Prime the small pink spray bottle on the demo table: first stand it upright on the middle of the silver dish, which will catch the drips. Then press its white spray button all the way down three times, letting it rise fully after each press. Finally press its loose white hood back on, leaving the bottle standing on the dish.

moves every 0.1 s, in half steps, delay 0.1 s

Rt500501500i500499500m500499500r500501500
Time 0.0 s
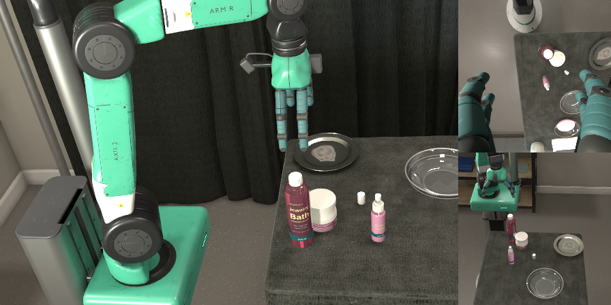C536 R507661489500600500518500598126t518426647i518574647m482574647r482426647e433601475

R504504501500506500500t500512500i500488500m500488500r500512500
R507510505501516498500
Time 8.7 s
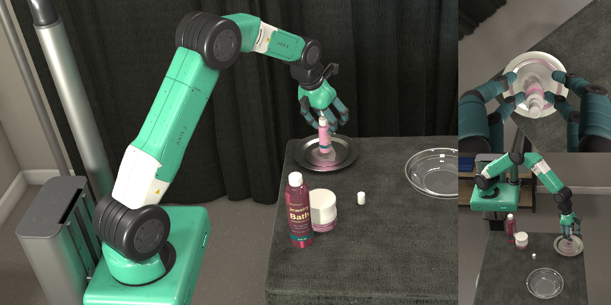C536 R530726581522595521570500429050t518467646i518533646m482521648r482479648e470629522

R500510500
R500510500
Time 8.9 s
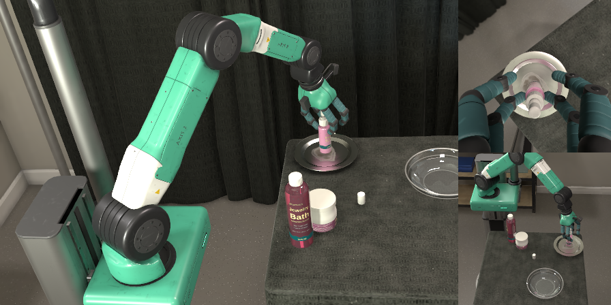C536 R530726581522595521570500429050t518467646i518533646m482521648r482479648e470629522

R500512500
R500512500
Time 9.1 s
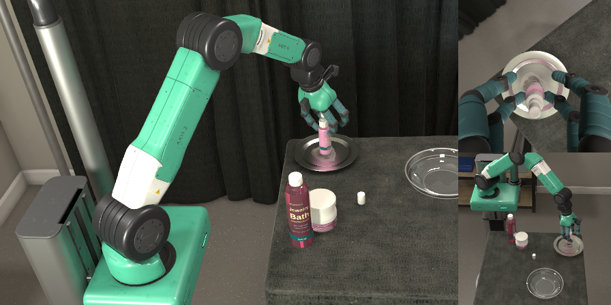C536 R530728581522595521570500429050t518467646i518533646m482521648r482479648e470630522

hold
R500500500
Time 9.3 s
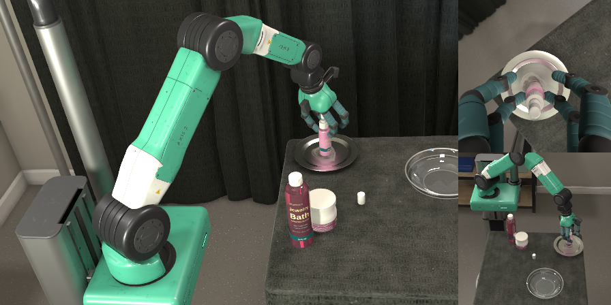C536 R530729581522595521570500429050t518467646i518533646m482521648r482479648e470630522

hold
R500500500
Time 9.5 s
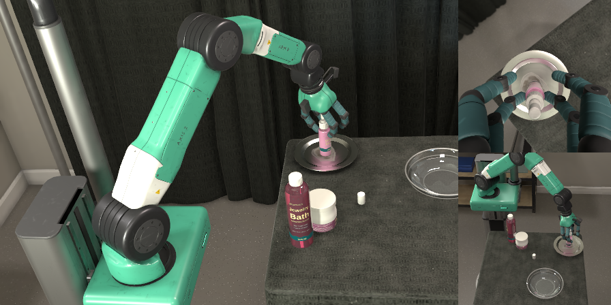C536 R530728581522595521570500429050t518467646i518533646m482521648r482479648e470630522

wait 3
Rm500491498r500509498
Rm500497499r500503499
Rt500499500i500501500m500501500r500499500
Rm500502500r500498500
Rt500503500i500497500
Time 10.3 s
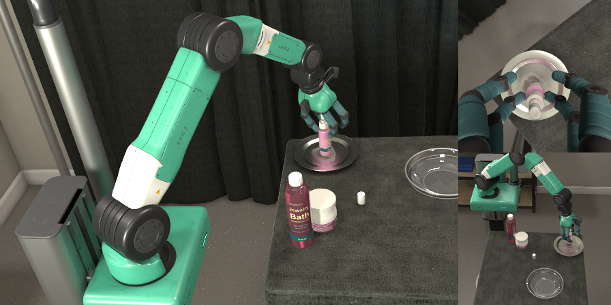C536 R530728581522595521570500429050t518467646i518533646m482523649r482477649e470630522

Rt500504500
hold
hold
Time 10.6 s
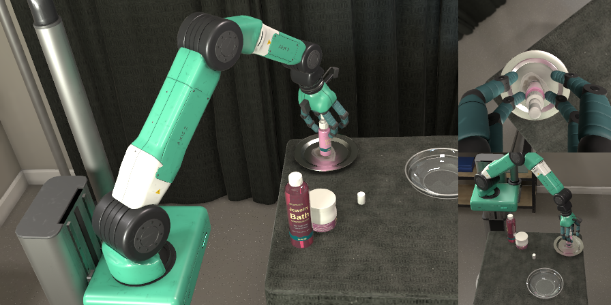C536 R530729581522595521570500429045t518470646i518531646m482523649r482477649e470630522

Rm500505499r500495499
Rm500508498r500491498
R500498500r500493498
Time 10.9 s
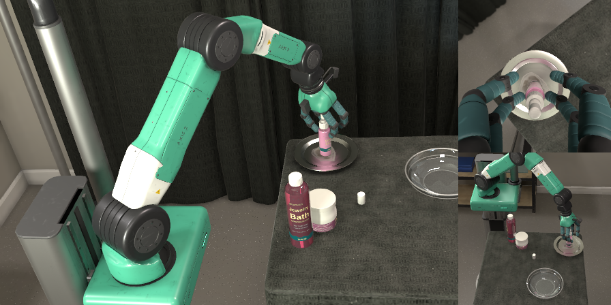C536 R530729581522595521570500429044t518470646i518530646m482527648r482473648e470630522

R500486500m500504499r500496499
R500472500
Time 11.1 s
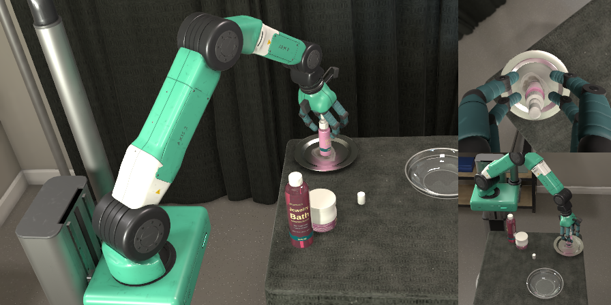C536 R530728581522595521570500429044t518470646i518530646m482530647r482470647e470630522

R500446500502498501500
R500428500
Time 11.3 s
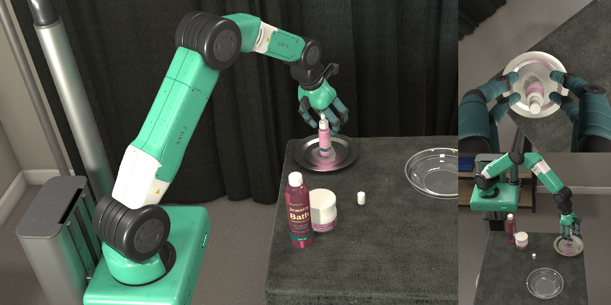C536 R530723581522595522571500429044t518470646i518530646m482531647r482470647e469628521

R497422503m500499500
R493434506500498500500
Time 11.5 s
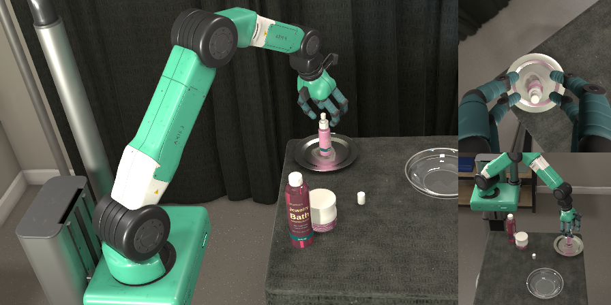C536 R530717581522595522571501429044t518470646i518530646m482531647r482470647e468627520

R489458513
R488480515500496500500
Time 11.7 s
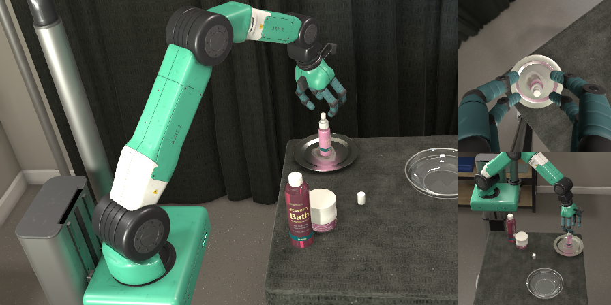C536 R529710583521595523571500430044t518470646i518530646m482530647r482470647e466624518

R491496512
hold
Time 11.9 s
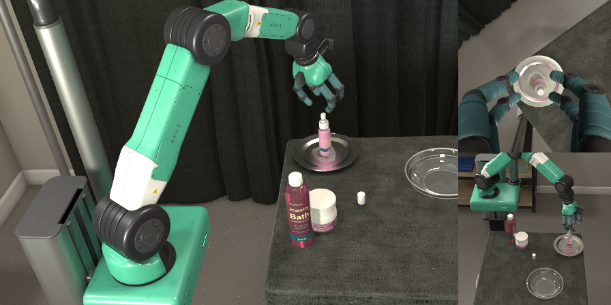C536 R528710584521595523572500431044t518470646i518530646m482530647r482470647e465624519

Rr500501500
hold
hold
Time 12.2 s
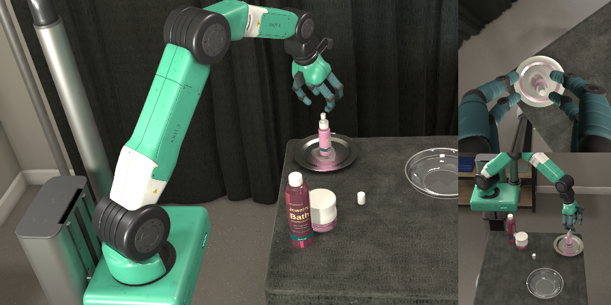C536 R528710584521595523572500431044t518470646i518530646m482530647r482470647e465624519

R493502506500496500500
R485504512500494500500
R482506515
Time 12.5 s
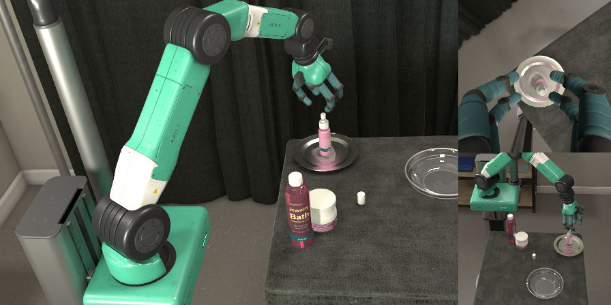C536 R527710585521595523573501432044t518470646i518530646m482530647r482470647e465624519

R485510512
R493516506
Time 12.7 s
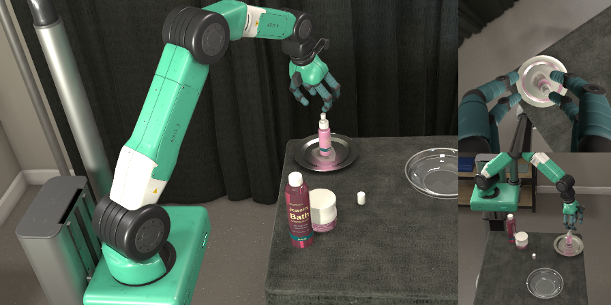C536 R526710586521595523574500433044t518470646i518530646m482530647r482470647e464624519

R499522502
R503522499
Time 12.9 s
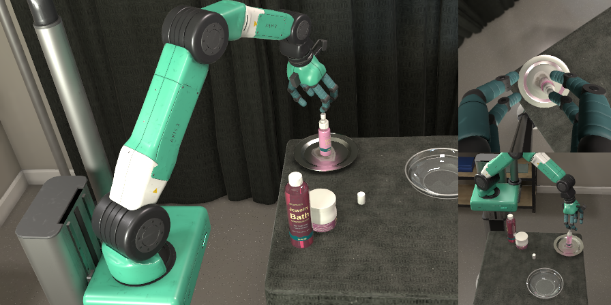C536 R525712587521595523574500433044t518470646i518530646m482530647r482470647e464625520

R501526498m500501500
R503526499m500502501
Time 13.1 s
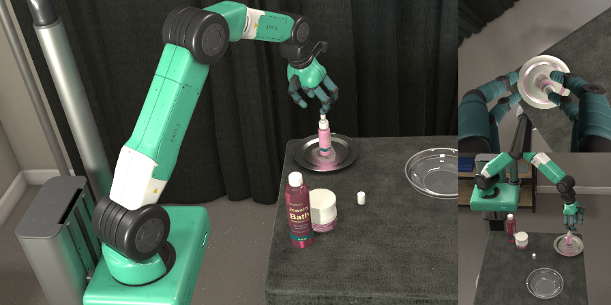C536 R525713586521595523574500433044t518470646i518530646m482528646r482470647e465625521

R503526499
Rm500504502
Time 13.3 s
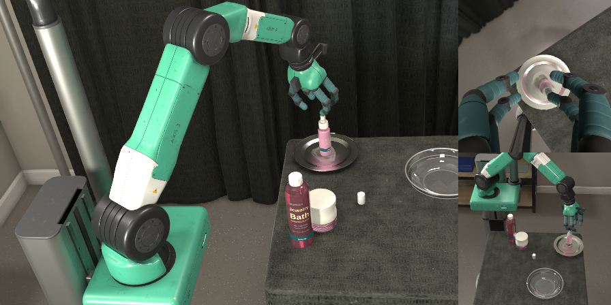C536 R525714586521595523574499433044t518470646i518530646m482527645r482470647e465625521

R500522500m500505503
Rm500506504
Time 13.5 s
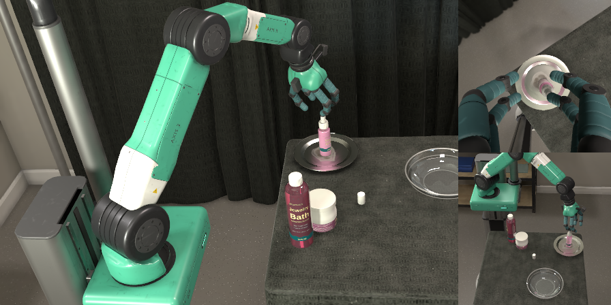C536 R525715586522595523574499433044t518470646i518530646m482526644r482470647e465625521

R499520502m500507504
Rm500508505
R499516502m500509505
R499508502m500509505
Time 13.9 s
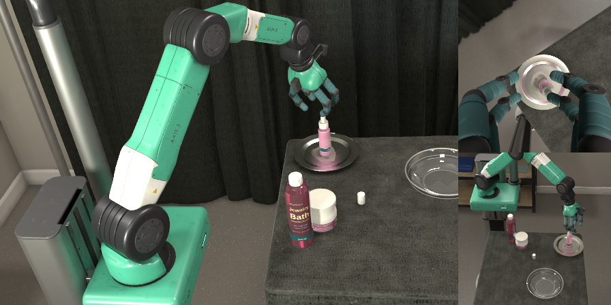C536 R525714586522595523574499433044t518470646i518530646m482527645r482470647e465626521

R499500504m500509504
R496490505m500508503
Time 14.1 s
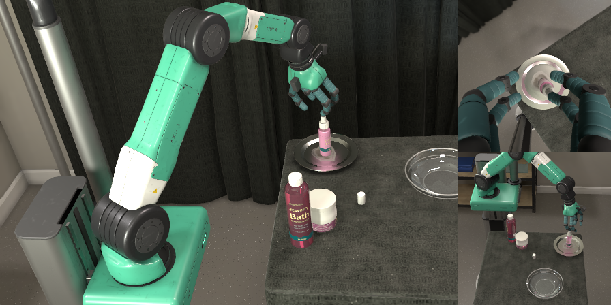C536 R525714586522595522574499433044t518470646i518530646m482529647r482470647e464625521

R497484503m500507502
R499482502
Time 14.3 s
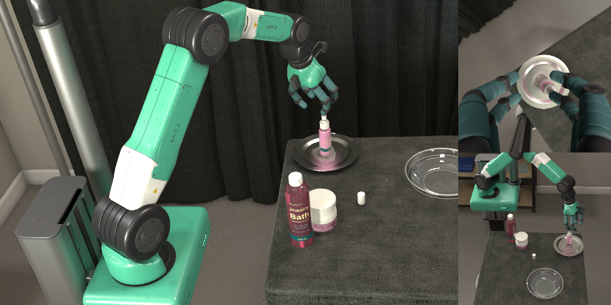C536 R525712587521595522574499433044t518470646i518530646m482532648r482470647e464625521

Rm500501500
R500498500m500495498
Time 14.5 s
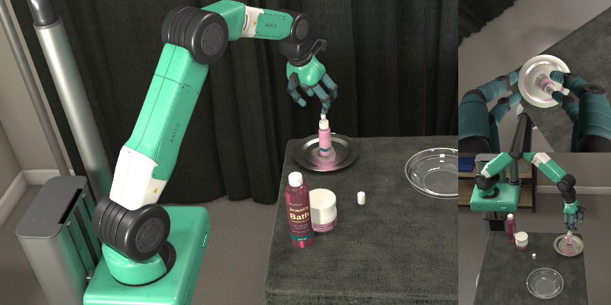C536 R525710587521595523574500433044t518470646i518530646m482536649r482470647e464624520

R501514498m500494498
R503526499m500495498
